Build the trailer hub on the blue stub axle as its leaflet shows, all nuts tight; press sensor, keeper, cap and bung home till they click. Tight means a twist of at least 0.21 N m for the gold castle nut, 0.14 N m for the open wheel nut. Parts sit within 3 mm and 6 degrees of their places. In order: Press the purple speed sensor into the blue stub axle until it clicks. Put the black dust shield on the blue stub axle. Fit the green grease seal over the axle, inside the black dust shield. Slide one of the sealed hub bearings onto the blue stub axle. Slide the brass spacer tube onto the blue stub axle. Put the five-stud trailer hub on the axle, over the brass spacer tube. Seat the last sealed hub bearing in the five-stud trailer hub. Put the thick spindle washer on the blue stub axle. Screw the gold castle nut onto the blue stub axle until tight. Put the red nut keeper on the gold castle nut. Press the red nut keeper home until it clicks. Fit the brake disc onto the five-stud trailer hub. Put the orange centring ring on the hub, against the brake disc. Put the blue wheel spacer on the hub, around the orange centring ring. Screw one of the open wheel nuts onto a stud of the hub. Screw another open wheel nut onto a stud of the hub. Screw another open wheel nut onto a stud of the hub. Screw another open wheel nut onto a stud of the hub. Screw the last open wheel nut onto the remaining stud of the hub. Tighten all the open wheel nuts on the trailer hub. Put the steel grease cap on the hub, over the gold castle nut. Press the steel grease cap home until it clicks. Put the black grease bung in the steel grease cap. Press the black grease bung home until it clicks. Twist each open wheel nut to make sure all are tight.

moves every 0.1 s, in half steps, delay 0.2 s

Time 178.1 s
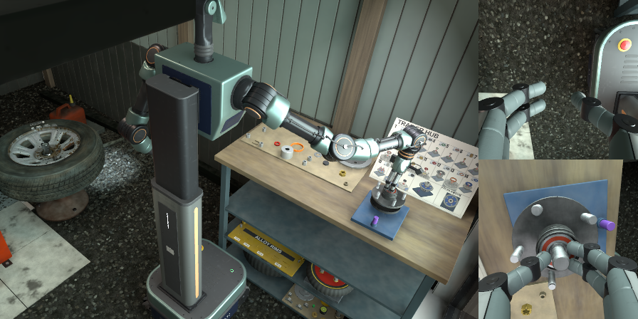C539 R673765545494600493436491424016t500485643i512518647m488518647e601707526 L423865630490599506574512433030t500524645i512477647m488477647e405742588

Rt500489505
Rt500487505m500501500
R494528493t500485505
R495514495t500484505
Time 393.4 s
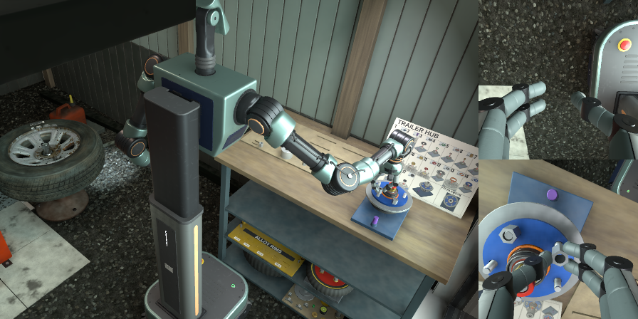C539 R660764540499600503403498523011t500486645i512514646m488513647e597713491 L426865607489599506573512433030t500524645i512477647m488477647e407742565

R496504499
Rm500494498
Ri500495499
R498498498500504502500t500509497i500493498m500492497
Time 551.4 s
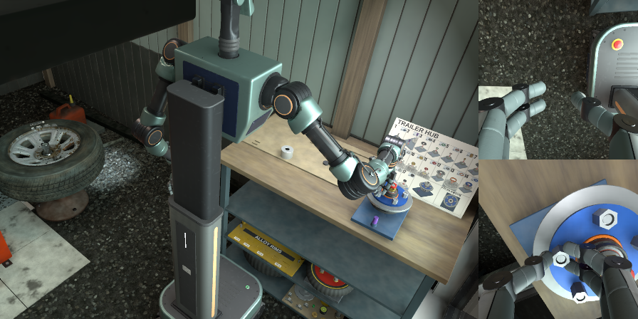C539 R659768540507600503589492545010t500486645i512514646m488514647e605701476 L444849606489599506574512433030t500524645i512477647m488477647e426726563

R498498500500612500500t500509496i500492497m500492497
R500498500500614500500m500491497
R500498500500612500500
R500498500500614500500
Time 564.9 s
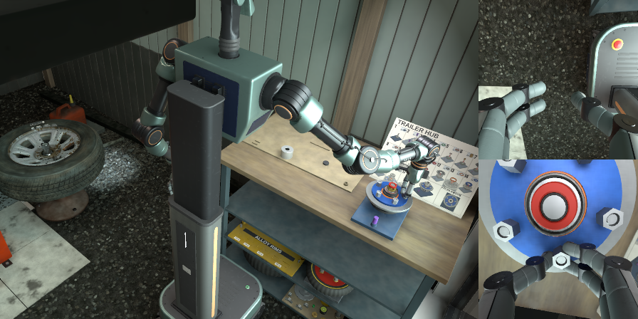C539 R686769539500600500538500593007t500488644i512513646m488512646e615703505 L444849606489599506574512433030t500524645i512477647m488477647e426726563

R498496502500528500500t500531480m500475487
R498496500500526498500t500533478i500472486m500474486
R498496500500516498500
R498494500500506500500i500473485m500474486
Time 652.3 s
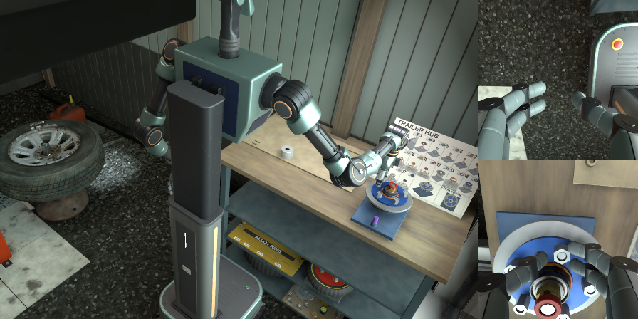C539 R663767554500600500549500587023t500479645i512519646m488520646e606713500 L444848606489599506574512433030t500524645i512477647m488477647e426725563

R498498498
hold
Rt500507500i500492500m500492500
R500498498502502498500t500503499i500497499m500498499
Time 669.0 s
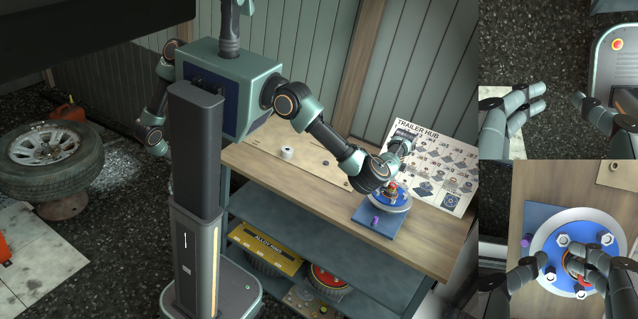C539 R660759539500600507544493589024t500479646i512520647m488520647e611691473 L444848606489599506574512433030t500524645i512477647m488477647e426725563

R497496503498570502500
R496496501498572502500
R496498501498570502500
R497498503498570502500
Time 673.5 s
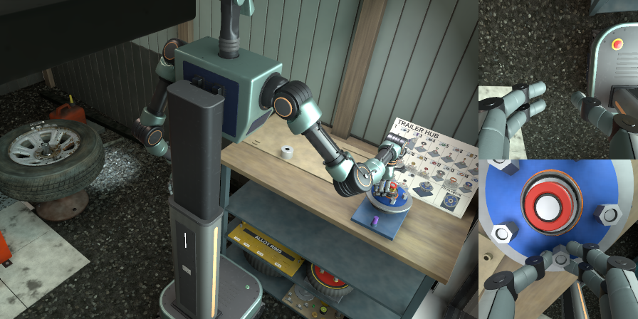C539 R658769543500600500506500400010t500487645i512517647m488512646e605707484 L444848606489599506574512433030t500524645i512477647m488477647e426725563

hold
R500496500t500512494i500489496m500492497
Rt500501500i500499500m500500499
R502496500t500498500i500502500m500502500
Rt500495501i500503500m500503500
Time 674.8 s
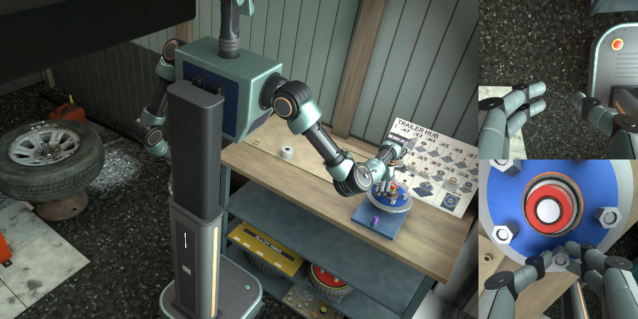C539 R659769543500600500506500400010t500487646i512514647m488515647e605707484 L444848606489599506574512433030t500524645i512477647m488477647e426725563

Rt500523487i500482492m500482492
Rt500523486m500478490
Rt500525485i500483492m500477489
Rt500526484i500481491m500476489
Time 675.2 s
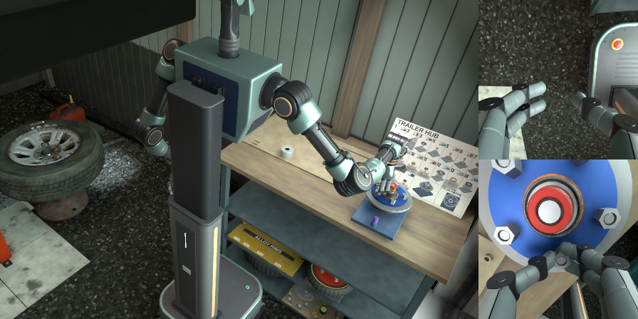C539 R659769543500600500506500400003t500491644i512510645m488513646e605707485 L444848606489599506574512433030t500524645i512477647m488477647e426725563

Rt500527483m500475488
Rt500528483m500473488
Rt500517490i500496498m500472488
Rt500512494i500501501m500480493
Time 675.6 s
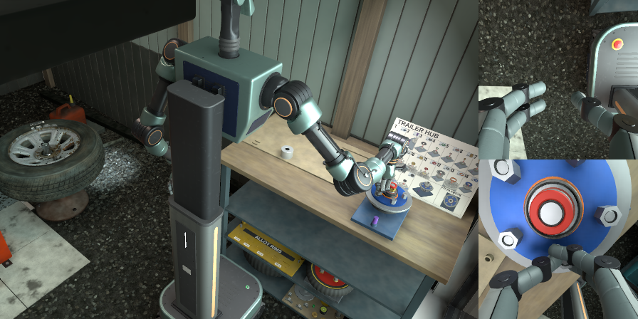C539 R659769543500600499506499400000t500497641i512495639m488518648e605707485 L444848606489599506574512433030t500524645i512477647m488477647e426725563

R495496495t500504498m500493498
R497490497t500497500i500505501m500501499
R497482497t500497500m500502499
R497474497i500505502
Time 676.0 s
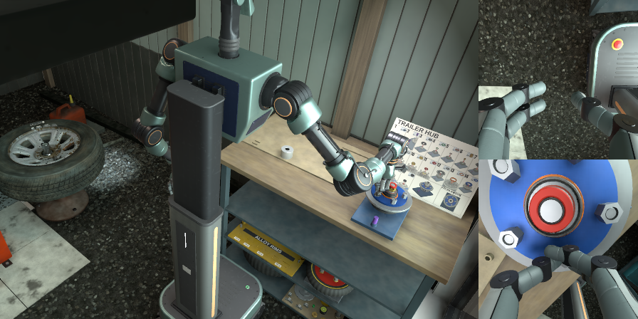C539 R659768543500600500506500400000t500496642i512493638m488519648e605707485 L444849606489599506574512433030t500524645i512477647m488477647e426726563

R497472497i500504502
R498478500
R498488500t500494502i500511505m500497500
R500494500t500492503i500515507m500494500
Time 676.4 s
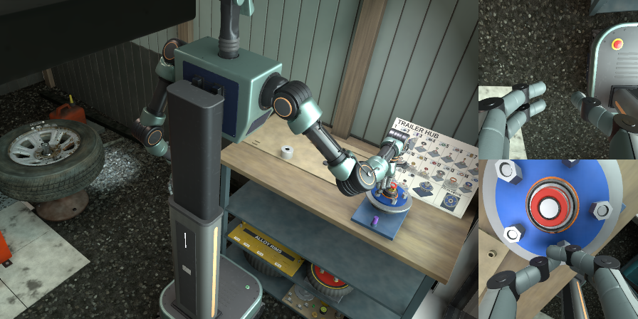C539 R659764543500600500506500400000t500495641i512495638m488520647e607705483 L444848606489599506574512433030t500524645i512477647m488477647e426725563

Rt500491504i500517508
Rt500491503i500517507m500496499
R498496498t500491501i500513503m500502499
R498480500t500492501i500510502m500505500
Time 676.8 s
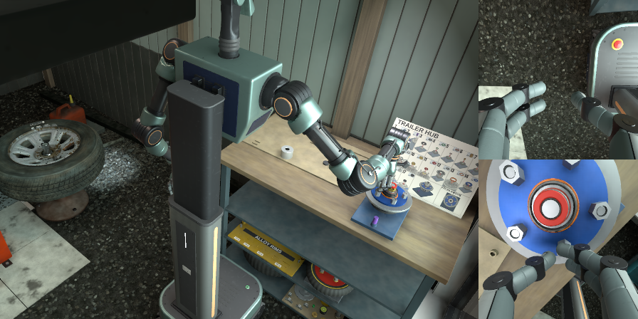C539 R659763543500600500506500400008t500487644i512509644m488515647e607704482 L444848606489599506574512433030t500524645i512477647m488477647e426725563

R498468500i500507501m500505500
R498474500
R498488498
Ri500499500
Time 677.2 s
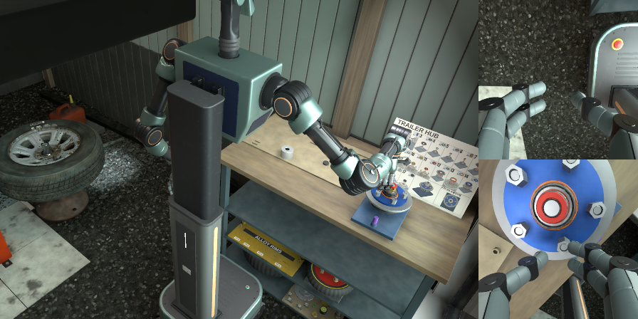C539 R659759543500600500506500400023t500479646i512520647m488519647e608702482 L444848606489599506574512433030t500524645i512477647m488477647e426725563

Ri500499500
R496498501500496500500t500501500
R496500501498480498500
R498502498497464497500
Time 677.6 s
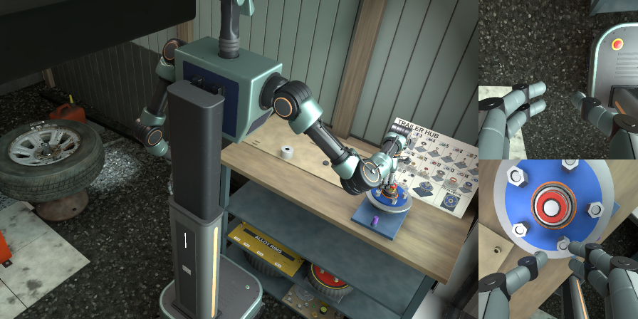C539 R659759543500600500506500400024t500478646i512520647m488520647e609701481 L444848606489599506574512433030t500524645i512477647m488477647e426725563

R495504497495448497500
R495504495495438497500
R495506497495432497500
R497506497495432495500
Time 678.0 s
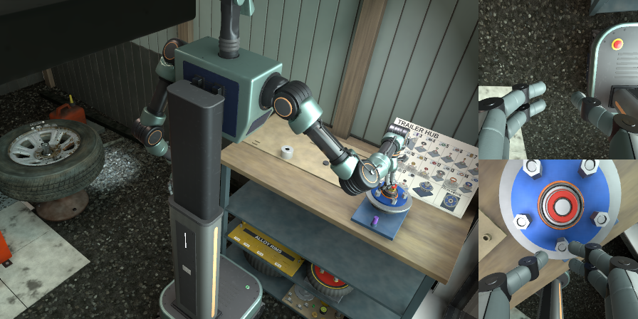C539 R658760542502600498534497406023t500479646i512520647m488520647e608702482 L444848606489599506574512433030t500524645i512477647m488477647e426725563

R495508497493434495500
R495512497493440497500
R495528497498460498500
R498540498
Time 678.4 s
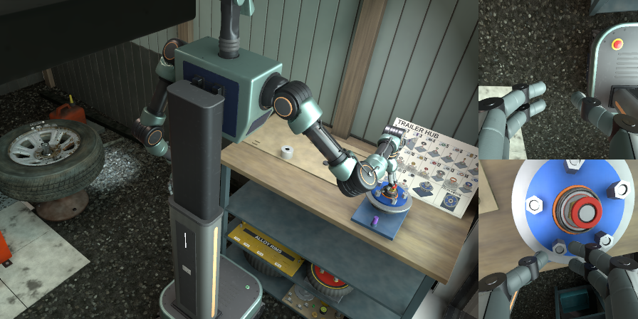C539 R658762542506600495574492433023t500479646i512520647m488520647e607704481 L444848606489599506574512433030t500524645i512477647m488477647e426725563

R498532498
R498510500500500500500
hold
hold
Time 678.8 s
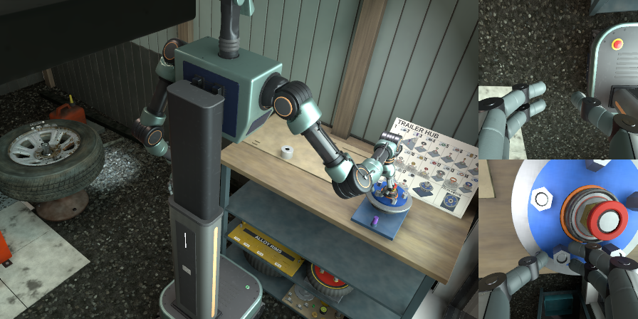C539 R658768541507600495582492443023t500479646i512520647m488520647e604707482 L444848606489599506574512433030t500524645i512477647m488477647e426726563

Rt500505500i500496500m500496500
Ri500495500m500495500
Rt500505500i500495500m500495500
R498498498500502500500t500505500i500499500m500498500
R498498500500508500500t500505500i500501500m500500499
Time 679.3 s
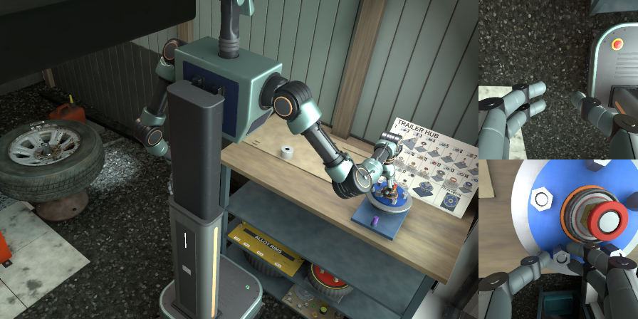C539 R658768541507600495582492443018t500483646i512517647m488518647e604707483 L444848606489599506574512433030t500524645i512477647m488477647e426725563

R498498500500518500500t500501500i500499500m500499500
R498498498500540498500t500504498i500495498m500495498
R500498498500564498500t500507497i500492498m500492498
R502498498500576500500i500492497
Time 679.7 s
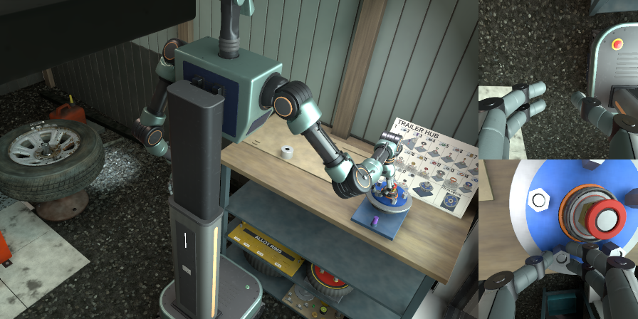C539 R658768541506600495578492438013t500486646i512517647m488517647e604708483 L444848606489599506574512433030t500524645i512477647m488477647e426725563

R501498496500574500500t500509496m500494498
R501498496500546500500i500495498
Rt500508496
Rt500508497i500494498m500496499
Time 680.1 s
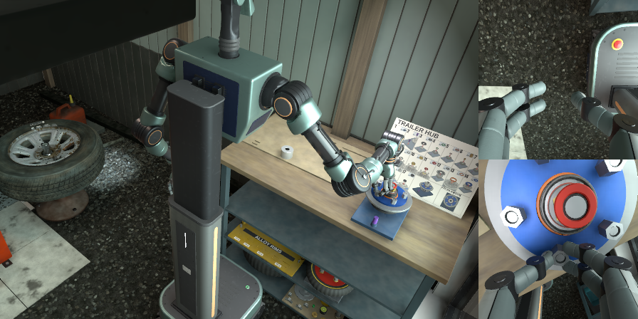C539 R658768541504600492540492409007t500488645i512513646m488511645e604709485 L444848606489599506574512433030t500524645i512477647m488477647e426725563

Rt500506497i500495498m500497499
Rt500505498i500496499
R498498498500500500500t500501499i500498499m500499499
Rt500499501i500500499m500501500
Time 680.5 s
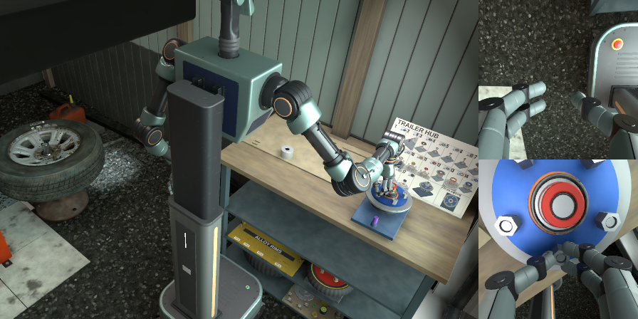C539 R659768541503600492532491406004t500490644i512513646m488510645e604709486 L444848606489599506574512433030t500524645i512477647m488477647e426725563

Rt500497500i500502500m500503500
Rt500496500i500503500m500504500
Rt500496500i500504500m500504500
hold
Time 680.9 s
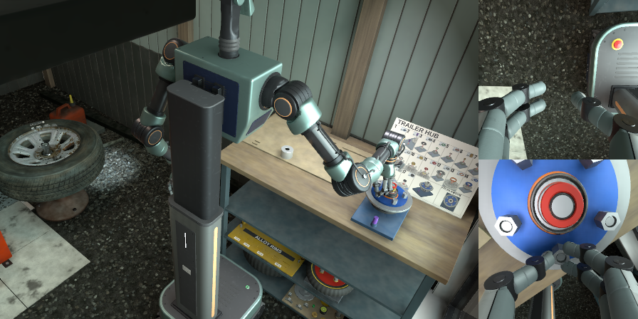C539 R659768541503600492532491406007t500488644i512513645m488511645e604709486 L444848606489599506574512433030t500524645i512477647m488477647e426725563

Rt500497501i500501501m500503501
R498498500500498500500t500497501i500501501m500503502
R498500500504486501500t500497501m500503502
R498500500509474504500i500501500
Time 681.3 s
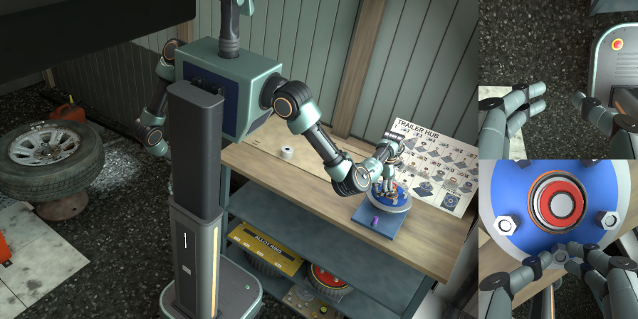C539 R658768541503600492532491406015t500484645i512517646m488515645e604709486 L444848606489599506574512433030t500524645i512477647m488477647e426725563

R498500498511466506500t500498500m500502500
R496500499509468504500t500499500m500501500
R496500499507480503500
hold
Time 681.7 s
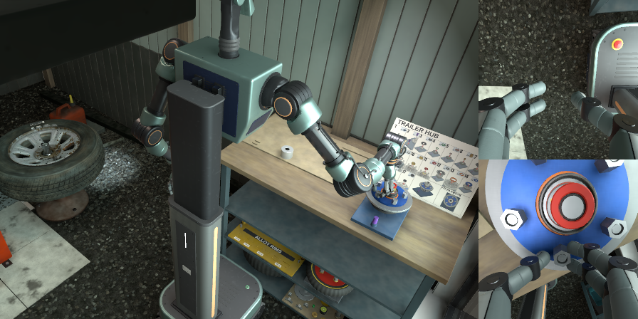C539 R658769541501600497547497412020t500481645i512518646m488517647e605707483 L444848606489599506574512433030t500524645i512477647m488477647e426725563

hold
hold
hold
hold
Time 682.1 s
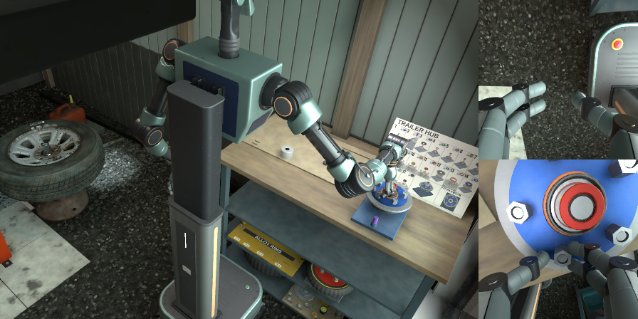C539 R658769541500600500555500416020t500481645i512518646m488518647e605705482 L444848606489599506574512433030t500524645i512477647m488477647e426725563

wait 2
R498498498500508500500t500505500i500496500m500495500
R500498498500516500500
R500498498500514500500t500505500i500496500m500495500
Ri500501500m500498500
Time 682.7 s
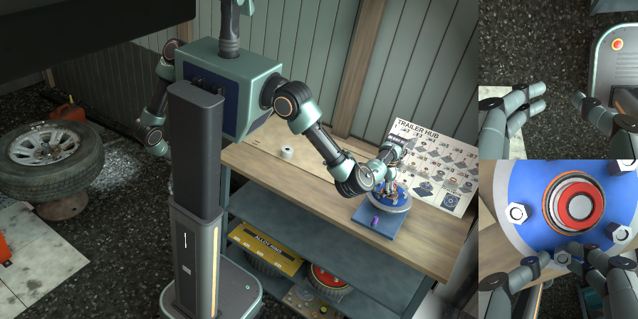C539 R658769541500600500551500414016t500483645i512517646m488516647e605705482 L444848606489599506574512433030t500524645i512477647m488477647e426725563

Rt500509496i500493497m500493497
Rt500522489i500482493m500482492
Rt500532479i500473487m500474486
Rt500531479i500472486m500474486
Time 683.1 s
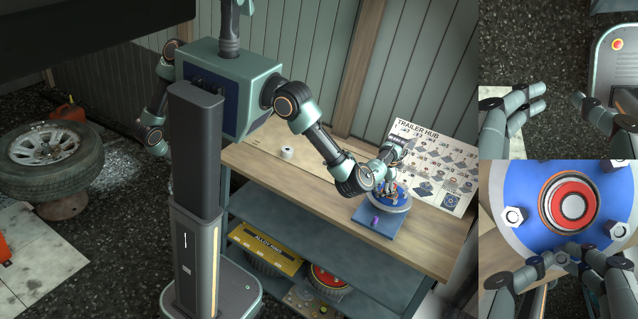C539 R658769541500600500548500412006t500489644i512514646m488510646e605705482 L444848606489599506574512433030t500524645i512477647m488477647e426725563

hold
Rt500528481m500484490
Rt500516491m500502501
Rt500477515i500502503m500523513
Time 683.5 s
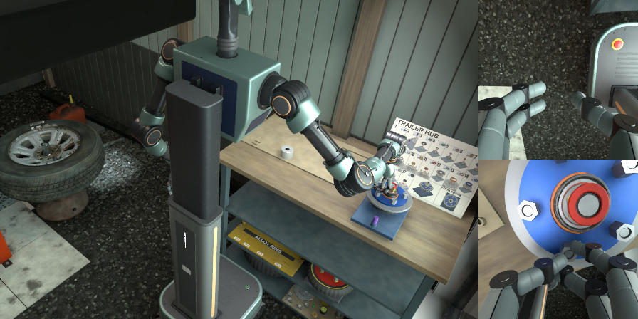C539 R658767542502600500549499413000t500509632i512514647m488486634e606705482 L443849606490599506574512434030t500524645i512477647m488477647e426725563

Rm500524513
Rt500476514m500523511
Rt500481509i500507502m500512505
Rt500482507i500502500m500505502
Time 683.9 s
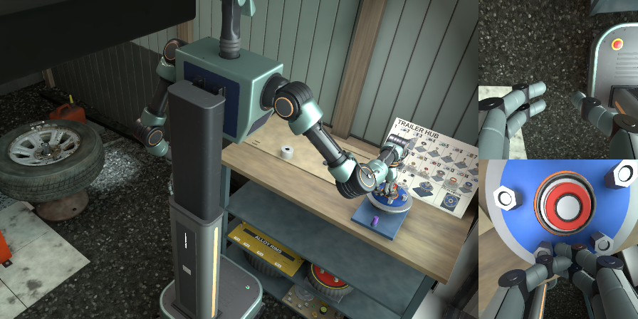C539 R659768540500600500548500412000t500504638i512506646m488502643e606705481 L444848605489599506574512433030t500524645i512477647m488477647e426725563

Rt500485503
Rt500489501
hold
hold
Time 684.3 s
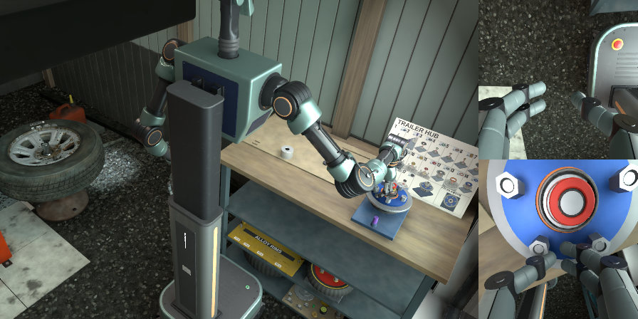C539 R658769540500600500548500412005t500488644i512510646m488510647e605705481 L444848606489599506574512433030t500524645i512477647m488477647e426726563

Rt500497502
R499496504t500494502i500503500m500503500
R499488504
R501478504
R501466504t500496502m500501500
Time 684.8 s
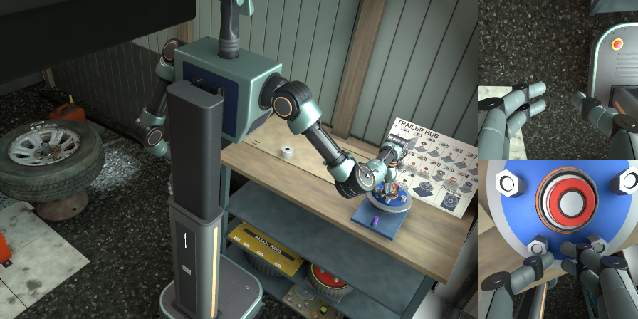C539 R658769540500600500548500412008t500486644i512511646m488511647e605705481 L444848606490599506574512433030t500524645i512477647m488477647e426725563

R501460504t500501501
R503458503t500503500
R500464502t500504499
Rt500503499
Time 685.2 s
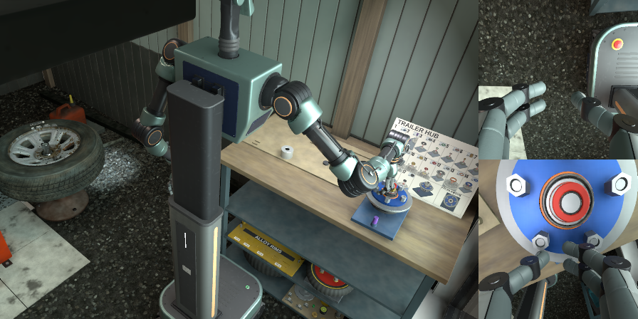C539 R658763541500600500548500412015t500481646i512513647m488513647e607702480 L444848606490599506574512433030t500524645i512477647m488477647e426725563

hold
R498498498
hold
R500496498500492498500t500494500i500507500m500506500
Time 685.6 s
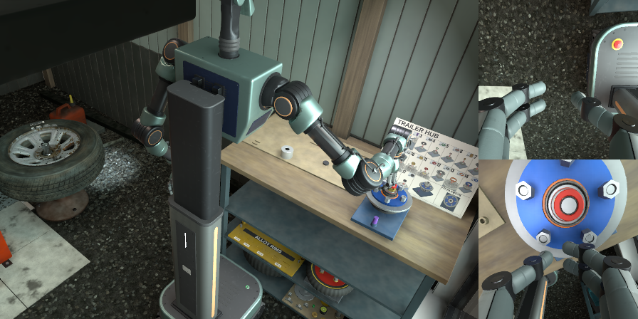C539 R658759541500600500548500412011t500485645i512513647m488513647e609699479 L444848606489599506574512433030t500524645i512477647m488477647e426725563

R504496491497474497500
R511496483497454497500
R514496479497440495500i500502500m500503500
R515496476497432495500
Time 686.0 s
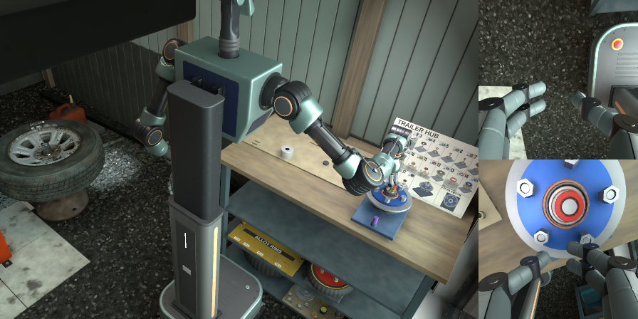C539 R659759540501600499558499419020t500480645i512518647m488518647e609699478 L444848606489599506574512433030t500524645i512477647m488477647e426725563

R515494476494428493500
R515500476495432495500
R512512479497440495500
R509528484497454497500
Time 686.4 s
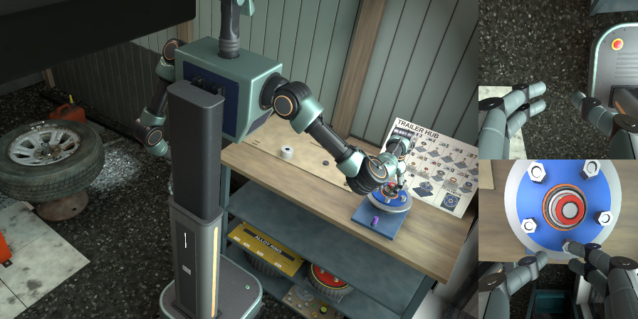C539 R663758535506600498590493456023t500479645i512519647m488520647e610694474 L444848606489599506574512433030t500524645i512477647m488477647e426725563

R504546491500474498500
R500548500
R498526502
R498506500
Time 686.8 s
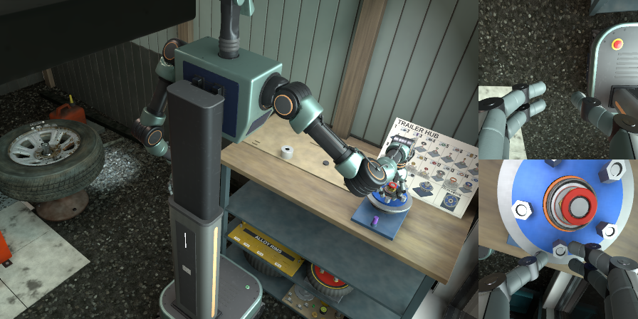C539 R665766532508600499598492482023t500479645i512519647m488520647e609695473 L444848606489599506574512433030t500524645i512477647m488477647e426725563

hold
hold
Rt500505500i500495500m500494500
R498496500500502498500
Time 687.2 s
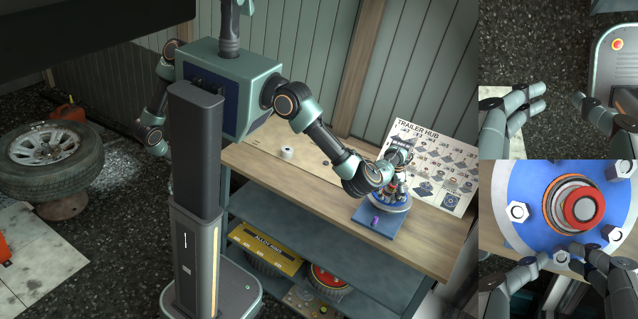C539 R665768532508600499598492482023t500479645i512519647m488520647e607698474 L444848606489599506574512433030t500524645i512477647m488477647e426725563

Rt500505500i500499500
R498498500t500505500i500501500m500494500
Rt500505500m500494500
Rt500500499m500494500
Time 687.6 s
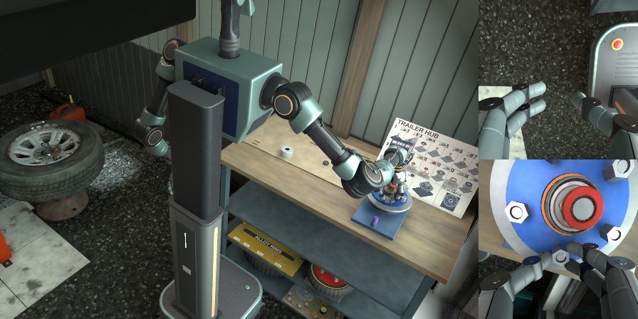C539 R665768532509600499598491481014t500485645i512518647m488515647e607698474 L444848606489599506574512433030t500524645i512477647m488477647e426725563

R503498497500494500500t500499500m500493499
R509498496500490500500m500492499
R515498495500486500500t500504499i500497499m500497498
R519498492500484500500t500509497i500494498m500496498
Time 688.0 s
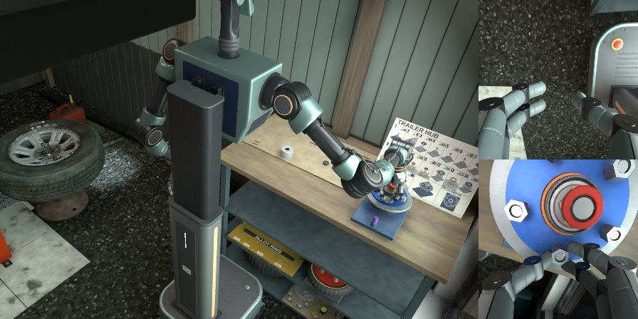C539 R666768532509600499598491484012t500485646i512519647m488509647e607698474 L444848606489599506574512433030t500524645i512477647m488477647e426725563

R523498493500482500500t500515494i500491497m500494496
R525500494500480500500
R522500499500482498500i500494498
R517502502500488498500t500510496i500496499m500495498
